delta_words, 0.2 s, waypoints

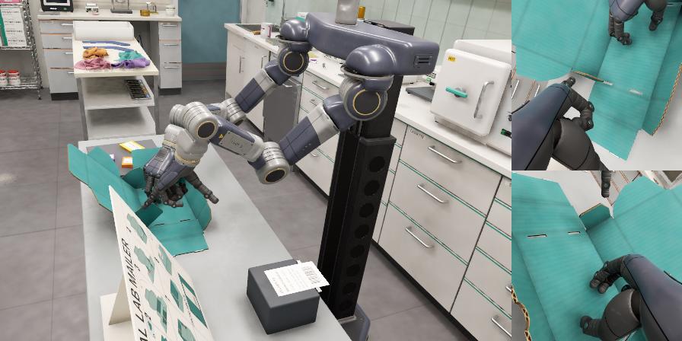R -229 642 1059, 0 100 0, -53 0 -85, 41, tips 15 19 124, 24 74 125, 6 75 125, -10 40 66, -22 39 60. L -132 558 873, 33 94 -9, 91 -34 -23, 96, tips 18 29 115, 20 -42 64, 4 -156 99, -10 -38 59, -20 -39 94. Base. Camera 1519, 3 46 89, 100 -7 0

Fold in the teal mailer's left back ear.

R right 1 down 11 away 2 tipaway 1 close 15t500507499i500500500m499499501r500500501l500500500 L down 1 tipaway 0 close 1t500502499i500500500m500500500r500499501l501500499 B500500500
